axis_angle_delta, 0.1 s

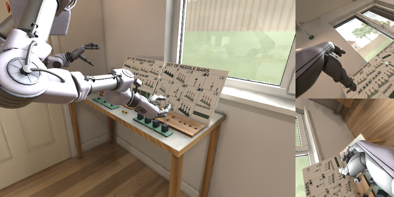R 371 -351 163, 99 17 0, 11 -63 -77, 20, tips 15 29 125, 22 64 125, 5 64 125, -11 40 66, -27 37 59. L 289 257 298, 92 -15 -37, -34 20 -92, 96, tips 15 12 123, 26 -105 124, 5 -106 125, -16 -106 122, -40 -102 103. Base. Camera -75 -851 434, 54 76 -35, 82 -57 1

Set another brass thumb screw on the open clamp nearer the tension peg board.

right position: 0.3 0.0 0.0; gripper: 2.0; thumb: 0.0 0.0 0.0; index: 0.0 -0.1 0.0; middle: 0.0 0.0 0.0; ring: 0.0 0.0 -0.1; little: 0.0 0.0 -0.1
left position: 0.0 0.0 0.0; rotation: -0.16 0.99 0.04 0.1; thumb: 0.0 0.0 0.0; index: 0.0 0.0 0.0; middle: 0.0 0.0 0.0
